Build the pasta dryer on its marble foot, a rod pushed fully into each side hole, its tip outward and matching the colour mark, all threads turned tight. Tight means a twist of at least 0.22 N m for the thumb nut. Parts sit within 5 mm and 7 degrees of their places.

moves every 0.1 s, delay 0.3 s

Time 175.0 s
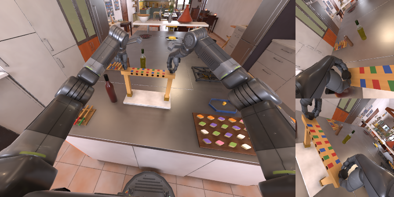C545 R537579392501600499474501596025t515527624i524567625m506567625r490540563l479539556e584556306 L460579403500600499526500404026t517473624i523432625m505433625r490460563l479461557e432561317 E504545

R500498499500545500500t501500500i500501500m500500499r500500502l500499501 L500498499501545499500t501500500i500499500m500499500r500500502l500501501
R501498498500540500500t500499500m500501500 L501498498501540499500t500501500r500500502
R501498498500532500500t501499500i500502500m500502500 L501498498500532499500t500501500i500498500m500498500
R500499498500516500500t501499500i500502500m500502500 L501499498500516500500t499502500i500498500m500498500
R501499498500495500500t501498500i500504500m500503500e505498499 L501499497500495500500t499503500i500497500m500497500
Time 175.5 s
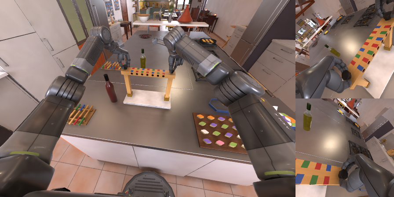C545 R537578392500600500557500582028t514525624i524567625m505568625r490540561l479540555e572552310 L460579403500600500443500418028t517475624i524431625m506432625r490460562l479461556e426560315 E504545

R501499498500473500500t500496500i500505500m500505499r500500502l500500502 L501499497500473501500t498505500i500497500m500496500r500500502l500500501
R502499498499458500500t500496500 L501499498500458501500l500500502
R502500498499449500500m501502500r500500502 L502499498500450500500
R502500498500445500500i500501500r500500502l500500502 L502499498500446500500i500499500m500499500r500500502l500500502
R501499498500444501500 L502499499500444500500
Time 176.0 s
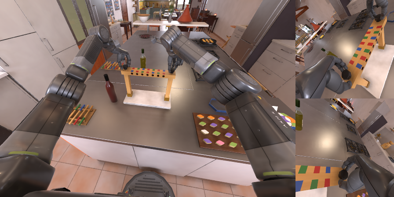C545 R537578392501600500555500583037t515521624i524573625m505573625r490540563l479539557e568550310 L460579403500600499445499417037t516479624i524427626m506427625r491460564l479461557e427558316 E504545

R501499499500445501500e518501494 L502498500500444500500
R501499499500446501500t500505500i500495500m500495500 L500498499500446500500t500495500i500505500m500504500
R501498499500449501500 L500498499500449501500
R499499499500453501500i500495500m500495500 L500498498500453501500t500495500i500506500m500504500
R498498499501469501500t500503500i500495500m500495500 L500498497500469501500t500496500i500506500m501504500
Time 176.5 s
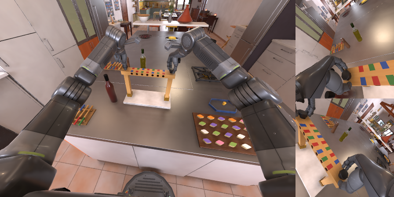C545 R537579392501600499466501594039t515520624i524574625m506574625r490540566l478539559e584555307 L460579403501600499534499406040t515481624i524426626m506426625r491460566l479461559e430561316 E504545

R499498498501489500500t500498500i500498500m500498500 L499499497500489500500t500501500m501504500
R499498498500515500500t501510498i499496499m500496498r500501499 L498499498500515500500t500497499i500503499m500501499
R499499498500535499500t502523493i498490497m499491496r500500497l501501498 L498499498500535500500t501483496i499507498m499506498r499499498l500499499
R499499498500548500500t503533488i498486495m499486494e511513496 L498500497500548500500t502471491i498512496m499510496r500500497l501500497
R499499498501553500500t503530489r500500497l501500497 L499499497500554500500t502470489i498514495m500512495r500500497l501499497
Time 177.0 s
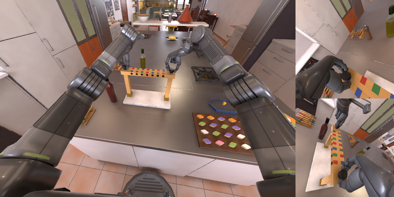C545 R537578392500600500424500565030t515523624i524567626m506568626r490540566l478539559e578553308 L460579403501600500576500435029t515477625i524433626m507432625r491460566l479461559e446553318 E504545

R499499499501556500500i498484495m500485494r500500497l500500498 L499499498500556500500t502472490i498515495m500513495r500500497
R499498499501557500500t504528491l500500498 L499499499500557499500t501474492m500512496r500500497l501499498
R499498500500556500500t503521494i499489497m500489496 L500499499500556499500t501481494i498511497m500509497r500500498l500500498
R500498499500550500500t501507498i500496499m500496499r500500501l501500500 L500499499500550499500t500493498i499504499m500503499r500500501l500501500e498487501
R500499499500544500500t500500499i500501500m500501500l500500501 L500499499500544499500t500500499i500499500m500499500l500500501
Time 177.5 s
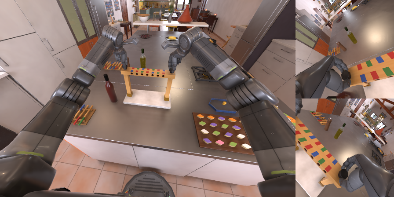C545 R537578392501600500499500600025t514527623i524567625m506567625r491540561l479540556e583557307 L460578403499600500501500400025t516473624i524433625m506432625r490460562l479460556e428563316 E504545

R500499498500539500500t500499500i499502500m500501500 L500499499500539499500t500501500i500498500
R500499498500525500500t501499500i499503500m499502500 L501499498501525499500t499501500i500498500m500498500l500500501
R501498498500508499500t501499500i500503500m499502500 L501499498501507500500t499502500i500498500m500497500
R501499498500485500500t501496500i500504500m500504500r500500501l500500501 L501499498500485501500t499504500i500496500m500495500r500500501e489509496
R501499498500466500500i500504500r500500502l500500502 L501498498500467501500t499504500i500496500r500500502l500500502
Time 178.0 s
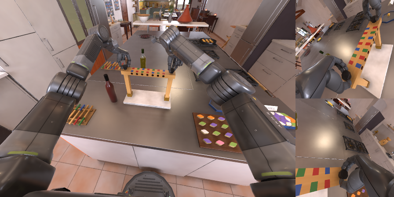C545 R537578392500600500571500571030t513524624i524568625m506569625r491540562l479540556e565552311 L460579403500600499429500429030t517476624i524431625m506431625r490460562l479460556e428557316 E504545

R502500498500454500500m501503500l500499502 L502499497500454500500
R502499498500448500500t501498501r500500502l500500502e540509491 L503498497500448500500t499502500r500500502
R502499498499445501500 L502499498500445500500r500500502l500500502
R501499499499444501500r499500502l500500501 L501498500500444500500
R501499499500445501500t500502500i500498500m500498500e512502496 L501498500500445500500t500498500i500502500m500501500
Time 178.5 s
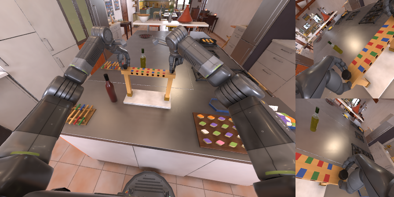C545 R537578392501600500525500597039t514520624i524574625m506574625r491540564l478539558e577555309 L460578403500600499476499403039t515480624i524426625m506426625r490460565l478461558e424561315 E504545

R500499499501447501500t500506500i500496500m500495500 L500498499500447500500t500495500i500505500m500507500
R501498499501450501500i500496500 L500499498500449500500i500505500m500509500
R499498499500459501500t500505500i500496500m500495500 L500499498500459501500t500496500i500505500m500504500
R499498498500477500500t500499500i500496500m500495500 L500498497500477501500t500497500i500505500
R499499498501500500500t500499500i500496500m500498500 L499499497500500500500t501492499i499504499m500504499r500500499l501500499
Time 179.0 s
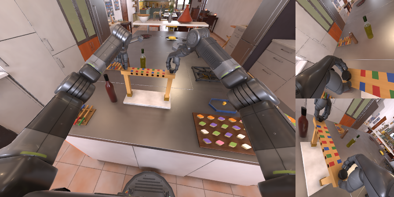C545 R537578392501600500443501582033t515523624i524571625m506571625r490540566l478539559e583556307 L460579403501600500557499418033t515477624i524429625m506430625r490460566l478461560e434558317 E504545

R499499498501524500500t500505499i500499500 L498499498500524500500t502481494i498509497m500510496r500500497l501500497
R499499498500540500500t501520495i499495498m500494497r500501498l501500498 L498499498500540500500t503473491i498512496m500513495
R499499498500549500500t503529491i498490497m499489496r500500497 L499499497500549500500t502472490i498513496m500513495r500500497l501500497e456517496
R499499498500552500500t504528490i498488496m499487494l501501497 L500499498500553499500i498514496r500500497
R499498499500554500500t504527490i498487496r500500497 L499499498500555499500t501474491m499513495r500500497l500500498
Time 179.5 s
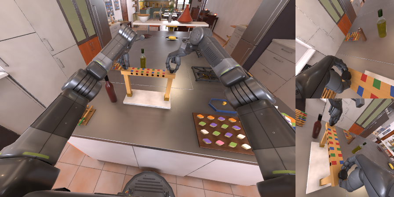C545 R537578392500600500438500578028t515524624i524567625m506568625r490540566l478539559e580556307 L460579403500600500563500422026t516474624i523433625m506433625r490460564l479461558e441555318 E504545

R499498500500557500500t503526491m500487495r500500497l501500498 L500499499500556499500t501475491i499513496r500500497l500500498
R499498500501555500500t502516496i499492498m500492498r500500499l500500499 L500499499500554499500t500485496i499508498m500508498r500500499l500500499e490492498
R500498499501548500500t500503500i500499500m500499500r500500501l500500501 L500499499500548499500t500497500i500501500m501501500r500500501l500500501
R500498498500542500500t500499500i500501500m500501500r500500502 L499499499500542499500t500501500i500499500m501499500
R501499498500536500500t500499500i500502500m500501500 L501499498500536500500t500501500i500499500m500498500
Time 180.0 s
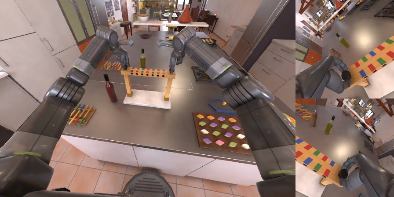C545 R537578392500600499525500597025t514527624i523567625m506568625r490540561l479540555e579555308 L460579403500600500475500403025t516474624i524433625m506433625r491460560l479461554e424561315 E504545

Rt501499500i500502500m500502500 Lt499501500i500498500m500498500
R501499498500501499500t501498500i500503500m500502500 L502499498501502500500t499502500i500498500m500497500
R501499498499479500500t501495499i500504500m500504499r500500501l500499501 L501499497500479500500t499505500i500495500m500495500r500500502l501500501
R501499498499462500500t501495500m500503500r500500502l500500501 L501499497500462500500t499504500i500496500r500500503l500500502e486524496
R502500498500451500500i500502500l500500502 L501498498500451500500t499503500i500498500r499499503e496523497
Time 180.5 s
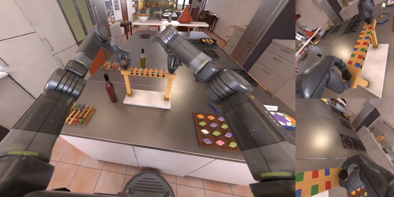C545 R537578392500600500573500569031t514524624i524570625m506571626r490540563l479540557e563551311 L460579403500600500427500431031t517476624i524430625m506431625r491460561l479461555e429553316 E504545

R502499498500445501500m501501500 L502498499500445500500r499500502l500500502
R502500498500442501500r500501501 L503498499500442500500r500500502l500500502
R501499499500443501500e520504493 L502499499500443500500
R501499499500446501500t500505500i500496500m500495500l501499501 L501498499500446501500t499495500i500505500m500504500
R500497499500449501500 L500499499500449501500
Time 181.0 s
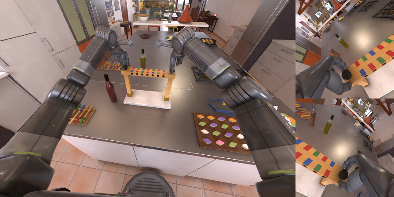C545 R537579392501600499508501600040t515519624i524574625m506574625r490540565l478540559e579556309 L460579403501600499492499400040t516480624i524426625m506426625r490460565l479461558e425563315 E504545

R499498499500451501500t500505500i500496500m500495500 L500498498500451501500i500505500m500504500
R499498499501464501500t500504500i500496500m500495500 L499499497500464501500t500496500i500505500m500505500
Rt500504500i500496500 L499498497t500501500i500505500
R499499497501496500500t500501500i500498500m500499500 L498499497499496500500t501499500i500502500m500501500
Rt500514497i499495499m500494498r500500499l500500499 Lt502485496i499506498m500505498r500499498l500500499
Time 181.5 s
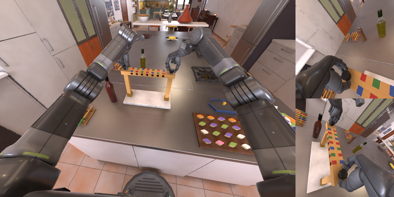C545 R537578392500600499427501568030t515524624i524569625m506569625r490540566l479539560e580555308 L460579403501600500573500432031t514476624i524431626m506430625r490460566l479461559e442556318 E504545

Rt501526491i499490497m499489495r500500497l500500497 L500499498500500500500t503472491i498511496m499510495r500500497l501500497
Rt501528490i499488496m499487494l501500497 L500499498t504470490i498513496m499512495
Rt500518495i499492498m500491497r500500497 Li498514495m499513495r500500497l501499497
Rt500515496i499493498m500492497r500500497l501501497 Lt503473491r500500497
R499498498500505499500t500514496i499494498 L499499498500505500500t503475492i498514496m500512496l500500498
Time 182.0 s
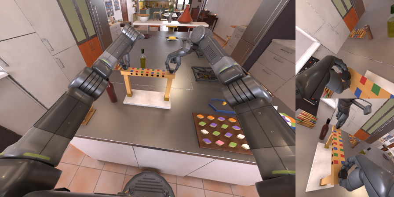C545 R537579392500600500422500562025t516527624i524567625m506567625r490540563l479539557e578554308 L460579403500600500578500438025t514473624i524433625m506433625r491460563l479461557e448553318 E504545

R500499499500522499500t500513496m500493497r500500497l500500498 L499499499500522500500t503476492i498512496m500511496r500500497l500500498
R500499499500539500500i499495499r500500497l500500498 L499499499500539500500t503477493i498512497l500500498
R499498498500548500500l500500498 L498499498500548500500t502478494i499511497m500510497r499499497l500499498
R498498498500552500500t502518495i499493498m500491497r500501498l500501498 L498499497500552500500t501479494m500509497l500499498e459515494
R498498498501554500500t502523493i498490497m500488496 L498499498500554499500t500480494
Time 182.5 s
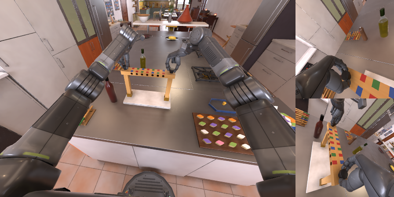C545 R537579392501600500435501576026t515526624i524567625m506568625r490540560l479540554e579556308 L460579403500600500565500424025t515474624i523433625m506433625r491460559l479460554e443555318 E504545

R499498499501555500500t503526491i498489496m499487495r499501499l500501499 L498499498500556499500t500481494i498511497m500509497r500499499l500499499
R500498499501555500500t502518495i499492498m499491497r500501499 L499499499500556499500t500487497i499507498m500506498
R500498499501549500500t501505499i500498500m500497499r500499500 L499499499501549499500t500496499i500502499m500502499e498488501
R500498499500543500500t500499500i500501500m501501500r500499501l500499501 L500499499501542499500t500501500i500499500m500499500r500501501l500501501
R500498498500538500500t500498500i500501500m501501500 L500499499501538500500t500501500i500499500m500499500
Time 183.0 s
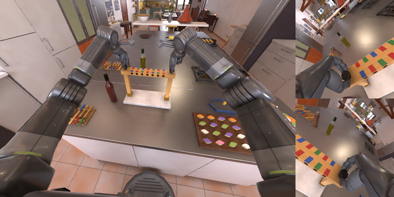C545 R537578392501600500530500595026t514527624i524567625m506568625r490541557l479541552e577555309 L460578403500600499469499405026t516474624i524433625m506433625r490459557l478458551e425562315 E504545

R500498498500524500500t501498500i500502500m500502500 L501499498500524500500t499502500i500499500m500498500
R501499498500505500500t501498500i500503500m500502500 L502498497500506499500t499502500i500498500m500497500
R502500498500483500500t500496500i500504500m500504500 L502498497500483500500t499505500i500494500m500494500r500500501l501500501
R502500498500465500500t500497500e535508496 L501499498500465501500m500496500r500500502l501501504
R502499498500452500500i500502500m500502500r500500502l501500502 L501499498500453501500i500497500r500499505l500501503e492522496
